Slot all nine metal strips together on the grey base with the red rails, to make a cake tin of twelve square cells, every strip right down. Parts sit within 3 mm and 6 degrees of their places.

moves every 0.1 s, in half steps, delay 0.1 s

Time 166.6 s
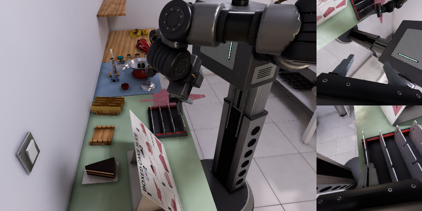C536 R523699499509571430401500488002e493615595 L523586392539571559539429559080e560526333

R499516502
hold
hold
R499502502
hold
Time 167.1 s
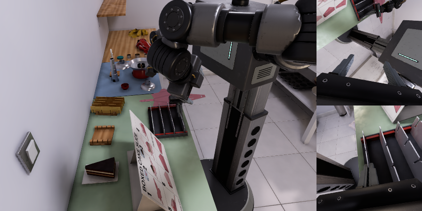C536 R523702499509571430401500488002e493616594 L523586392539571559539429559080e560526333

hold
R499502502499500502511
hold
hold
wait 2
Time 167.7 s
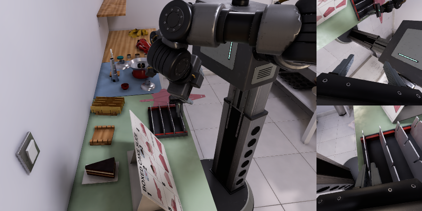C536 R523702499508571430401499488013e494616594 L523586392539571559539429559080e560526333

R501500498
R501494498
R501482498
R500466500
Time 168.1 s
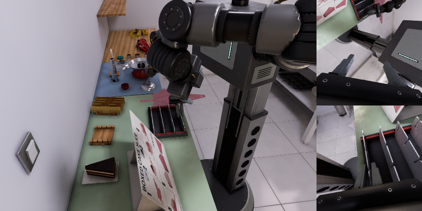C536 R523702499508571430401500488013e494616594 L523586392539571559539429559080e560526333

R500450500
R500436500
R500422500
R500416500
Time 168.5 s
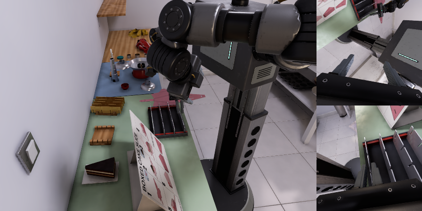C536 R523693499508571430401499488013e493612597 L523586392539571559539429559080e560526333

R500414500
R500426500
R500446500
R501466498
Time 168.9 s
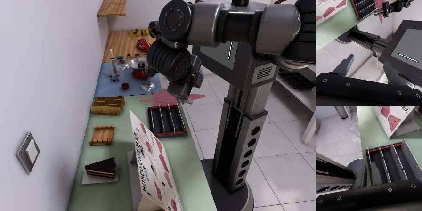C536 R523677499508571430401499488013e492603602 L523586392539571559539429559080e560526333

R501484498
hold
hold
B500500501
B499500506
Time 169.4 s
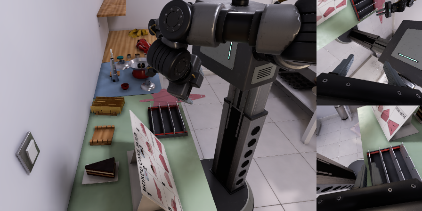C536 R523672499508571430401499488013e492601603 L523586392539571559539429559080e560526333

B497500515
B494500526
B491500536
B489500546
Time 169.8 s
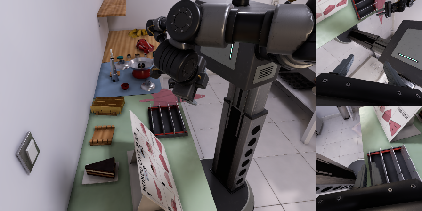C536 R523672497511571430401500484013e488601599 L527586390537571560536429561080e567526333

B487499555
L503500499 B486499563
L503500499 B484499569
B483499573
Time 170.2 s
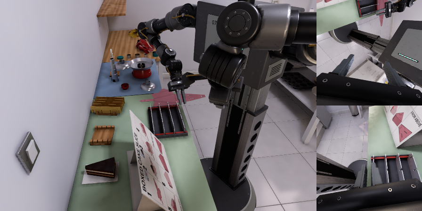C536 R526672489524571433406500466013e470601581 L549586384525571566525429566080e603526336

B482499578
B481499580
R500500500 B481498581
R500500500 B481498581
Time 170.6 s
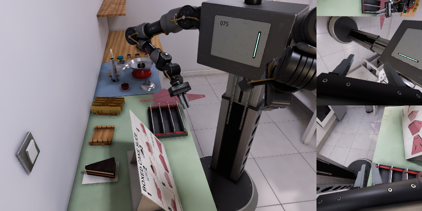C536 R530672481536571439414500448013e459601563 L575586383511571570511429570080e633526345

B482499578
B482499574
B484499570
B485499563
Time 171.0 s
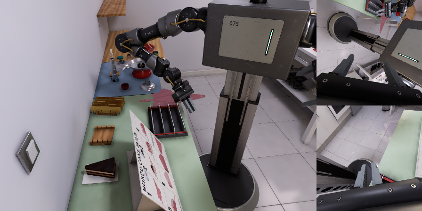C536 R538672472551571451431500428013e448601529 L607586389493571570492429570080e676526370

B487499556
B489499547
B491499538
B494499526
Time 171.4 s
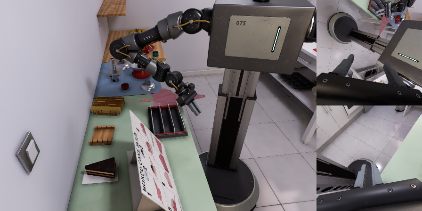C536 R544672468558571459442499418013e446601515 L624586396482571568482429569080e692526384

B497500516
R497500501 L494500498 B498500506
B494500492
B486500477
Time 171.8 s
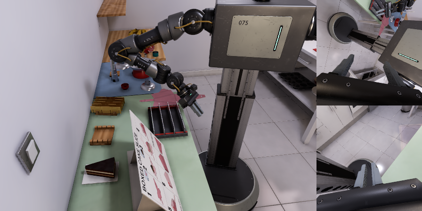C536 R546672467560571462447499415013e446601508 L629586399479571567479429568080e698526391

R499500504500500500500 B476500462
B467501448
L500496513 B460502436
R500498506 B455503428
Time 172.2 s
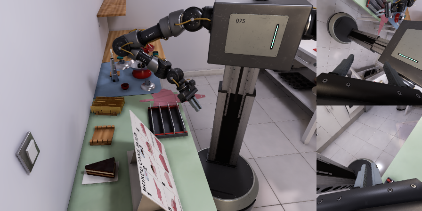C536 R545673481556571457439500421013e450601532 L622586405485571569485429569080e690526391

B453503426
L501500498 B452503425
B454503429
B458503435
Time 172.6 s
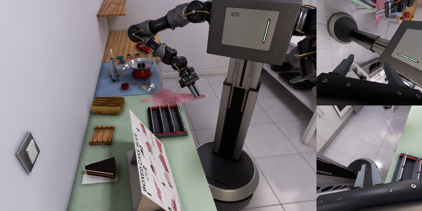C536 R549672517544571444422500438013e472600594 L605586425502571570502430571080e666526395

B463502443
B472501457
L501502492 B481501470
B490501484
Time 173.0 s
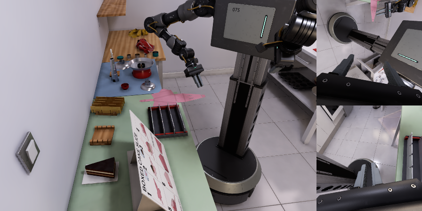C536 R556672537535570438414499450013e487600619 L599586439512571569512430570080e656526399

R498502493 L501502492
hold
hold
hold
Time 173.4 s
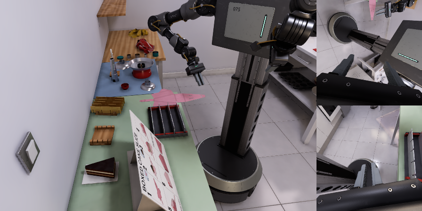C536 R558672540534571438412500452013e491601625 L597586440514571569514429569080e654526399

hold
hold
hold
hold
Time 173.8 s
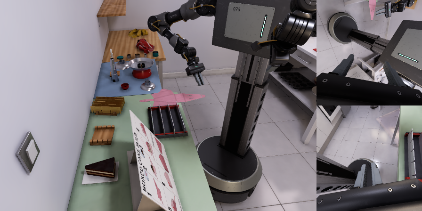C536 R558672540534571438412500452013e490601624 L598586440514571569514430570080e654526400

R500498500 L501498498
R500486500e500488500 L500486500e500488500
R500470500e500470500 L501470503e500470500
R500454500e500454500 L499454502e500454500
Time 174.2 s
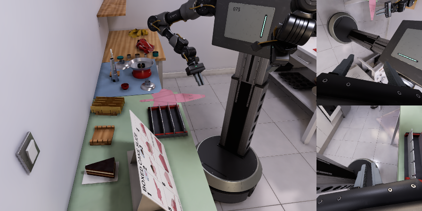C536 R558672540534571438412500452013e490600624 L598585440514571569514429569080e654526400

R500446500e500448500 L500446500e499448502
R502444501e499448502 L500444500e499448502
R500452500e500452500 L500452500e500452500
R500468500e501462498 L500466500e501462498
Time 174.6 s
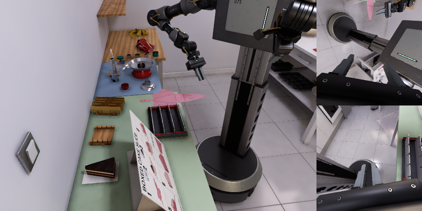C536 R558662540534571438412500452013e490590625 L598575440514571569514430570080e654516400

R500486500
hold
hold
hold
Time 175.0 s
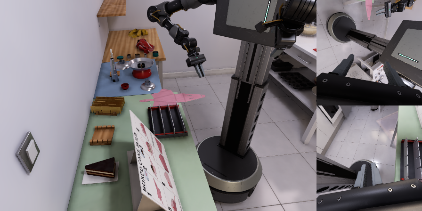C536 R558658540534571438412500452013e490586624 L598571440514571569514429569080e654511400

hold
R483500500500508500500
R460500500500516500500
R432500501500526500500
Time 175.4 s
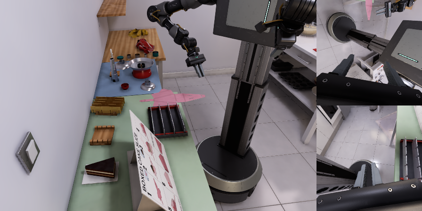C536 R556658540532571437411500455013e490585625 L598571440514571569514429569080e654511400

R413498501500534500500
R402500501499540502500
R397500502499542502500
R397500502497542501500
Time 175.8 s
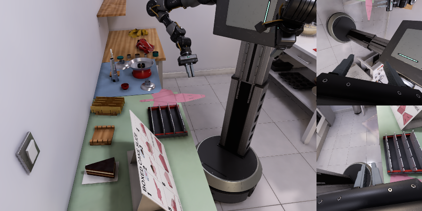C536 R539658540517571431403500476013e490578628 L597571440514571569514429569080e654511400

R395500503497544501500
R397500504500544500500
R397498504500542500500
R394498505499542502500
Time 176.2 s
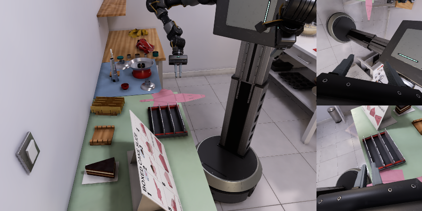C536 R519657541496570429400500505013e489572630 L598571440514571569514429569080e654511400

R396500505499542502500
R398500506499542502500
R396500505500542500500
R395500507500542500500
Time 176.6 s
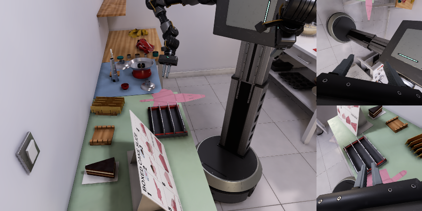C536 R499658542476570433405499533013e489569630 L598571440514571569514429569080e654511400

R397500508499542502500
R397498508499544502500
R400498507500542500500
R397498508500542500500
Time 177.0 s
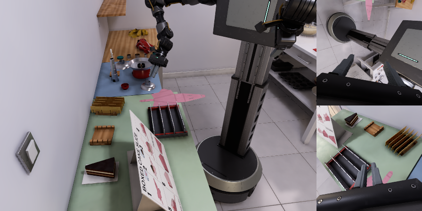C536 R478657544458569442419500558013e488568630 L597571440514571569514429569080e654511400

R399500511499542502500
R400500511499542502500
R399498509500542500500
R399498509500542500500
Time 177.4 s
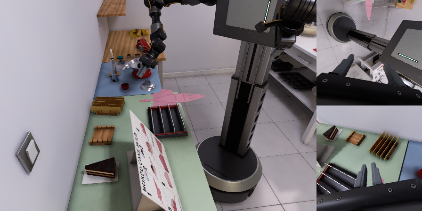C536 R459658546443569455438500578013e486568628 L597571440514571569514429569080e654511400

R401500509500544500500
R402500512502542501500e482512468
R402498512502542501500
R402500512500542500500
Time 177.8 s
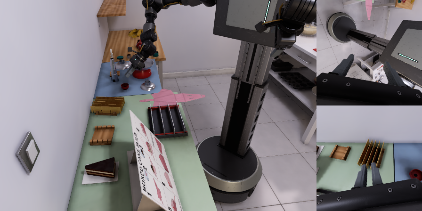C536 R439658548433569473463500593013e484570623 L598571440514571569514430570080e654511400

R404510513500542500500
R404526513500542500500
R409548510500540500500
R423574509500536500500
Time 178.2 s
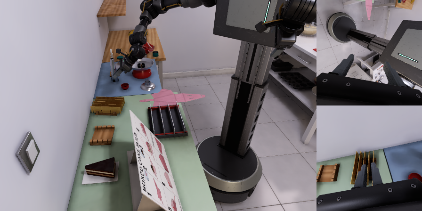C536 R420661550428569493490500599013e480576614 L598571440514571569514430570080e654511400

R438596508500530500500
R460610505500520500500
R477612505500510500500
R491594501500504500500
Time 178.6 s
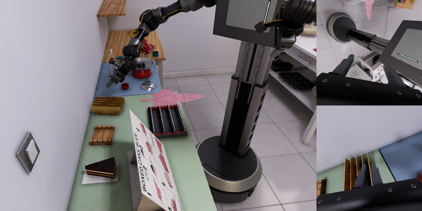C536 R408679551428569506508501600013e480590600 L597571440514571569514430570080e654511400

R497566501
R502536501
L502500501
hold
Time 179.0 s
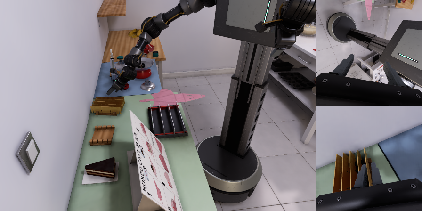C536 R407691552428569506509501600013e482599592 L597571440514571569514429569080e654511400

hold
hold
R498504489501500503500
R497508480
R499518480502500501500
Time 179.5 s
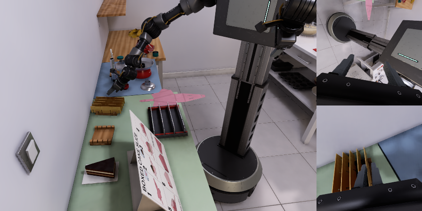C536 R407691551428569507509500600013e482600591 L598571440514571569514429569080e654511400

R498524493
R501532498
R501534503
R502532501
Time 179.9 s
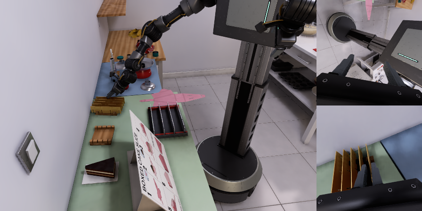C536 R407695549427568507509499600013e483603586 L598571440514571569514429569080e654511400

R500524500
hold
hold
hold
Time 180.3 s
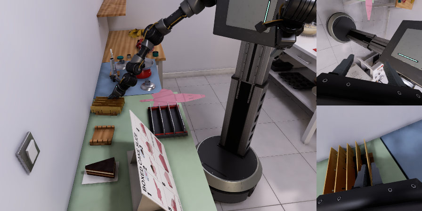C536 R407701549427568507509499600013e485607582 L598571440514571569514429569080e654511400

hold
R502500501500500500487
hold
R500500500
hold
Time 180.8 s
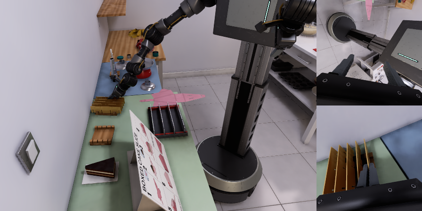C536 R407701549427568507509499600002e485607582 L598571440514571569514429569080e654511400

R500498500
R500490500
R500478500
R500460500
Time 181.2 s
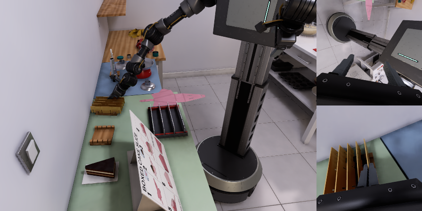C536 R407700549427568507509499600002e485606583 L598571440514571569514429569080e654511400

R500446500
R500440500
R504442499
R534450493500496500500
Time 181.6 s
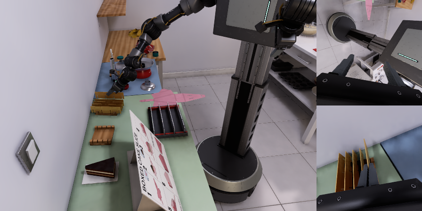C536 R407689549427568507509499600002e482600589 L598571440514571569514429569080e654511400

R567460484500494500500
R597476477500494500500
R609490475500494500500
R614498473500492500500
